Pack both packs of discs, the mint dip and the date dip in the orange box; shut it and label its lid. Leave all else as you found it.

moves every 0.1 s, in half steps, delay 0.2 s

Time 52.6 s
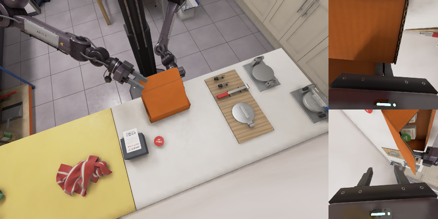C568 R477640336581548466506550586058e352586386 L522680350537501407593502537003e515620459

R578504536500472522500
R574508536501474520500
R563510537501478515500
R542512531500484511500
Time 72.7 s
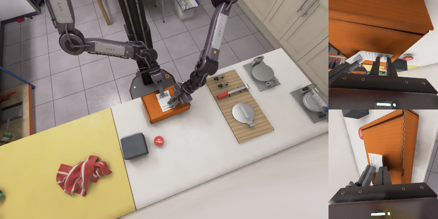C568 R493685345526571434474571565000e400612377 L502687329436570468545500411017e561595412

R498500499
hold
hold
hold
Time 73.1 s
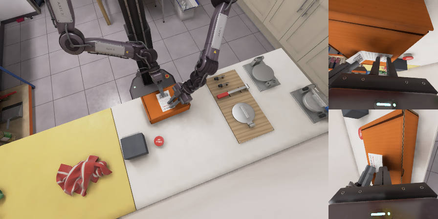C568 R493685345526571434474571566000e400612377 L502687329436570468545500411017e561595412

R498498499500500500514
hold
hold
hold
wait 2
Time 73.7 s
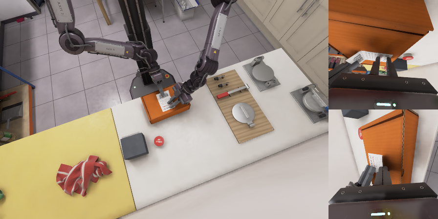C568 R493685344526571434474571566008e400612377 L502687329436570468545500410017e561595412

R495498507
R492496522
R489490530
R489480528
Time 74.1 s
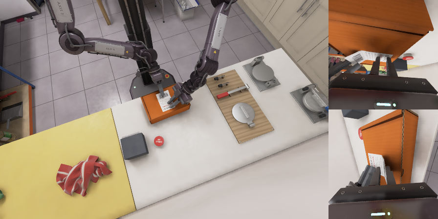C568 R492685345526571434474571565014e400612377 L502687329436570468545500410017e561595412

R494476511
R505480481
R511490453
R514502439
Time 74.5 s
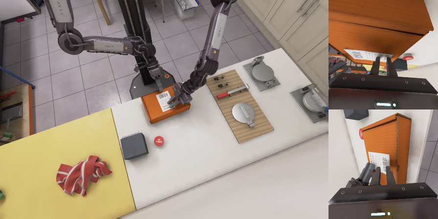C568 R491681349526571434473571565014e399612376 L502687329436570468545500411017e561595412

R515512444
R511518459
R505522474
R502524488
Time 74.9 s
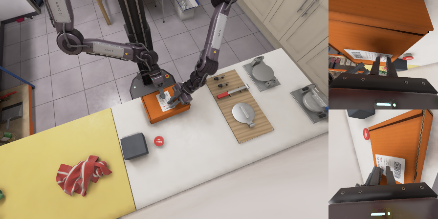C568 R494682337526571434474571565014e399611375 L502687329436570468545500410017e561595412

R499520502
R494510515
R490506526
R485508533
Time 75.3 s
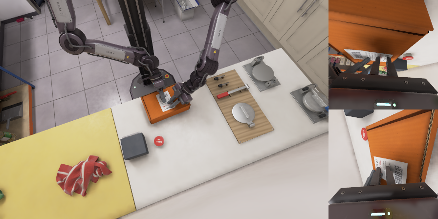C568 R495686335526570434474571565012e401612377 L502687329436570468545500411017e561595412

R484508537
R483506539504500501500
R483508539
R485508535
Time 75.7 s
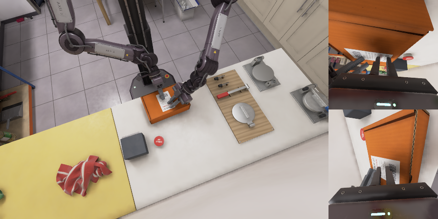C568 R493686340527570433474572565012e400612377 L502687329436570468545500410017e561595412

R486506531
R492506522
hold
hold
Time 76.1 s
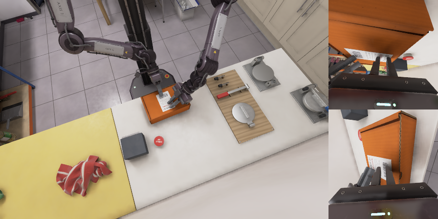C568 R491686345527570434474572565012e398613378 L502687329436570468545500410017e561595412

R496492509 L501496503
R495476509502500501516 L501482503501498498509
R486454503e480484480 L508460507
R473440503500500500540 L517446517500500500534
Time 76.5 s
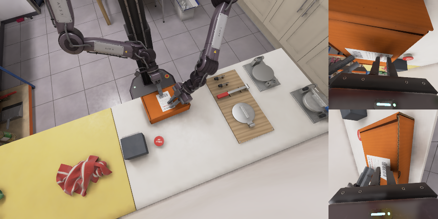C568 R490685346526571434474571566014e398613378 L502686329437571468545500411018e561595412

R450432503500500500540 L536442530
R433432502500500500540 L550444542500502500540
R430434499500500500540 L559444548500500500540
R434440499500500500540 L560444546500500500540
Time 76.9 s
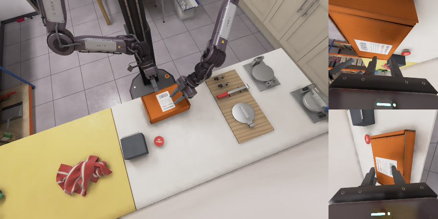C568 R482672346526571434474571566052e391608373 L508675334437571468545500411042e569590419

R449454500499500502536 L556448545500502500538
R468470501 L551452541500502500532
R485486501 L540464530
L523478519
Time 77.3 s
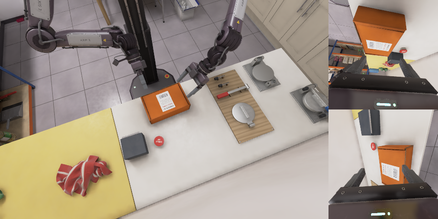C568 R470661346526571435473570566109e378600370 L521663344437571468545500411099e580582431

L509490510
hold
hold
hold
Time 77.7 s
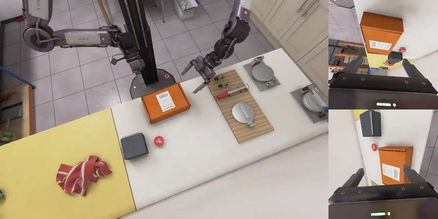C568 R469660345526571435473570566110e377599370 L526659347437571468545500411110e584578437

hold
hold
L497500501
hold
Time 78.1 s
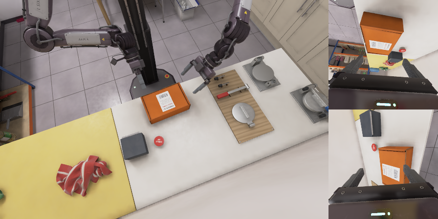C568 R469660345526571435473570566110e377599370 L526659347437571468545500411110e584578436

hold
hold
hold
hold
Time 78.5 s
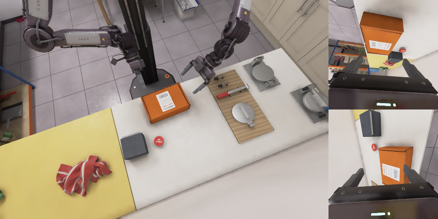C568 R469660345526571435473570566110e377599370 L526659347437571468545500411110e584578436

done
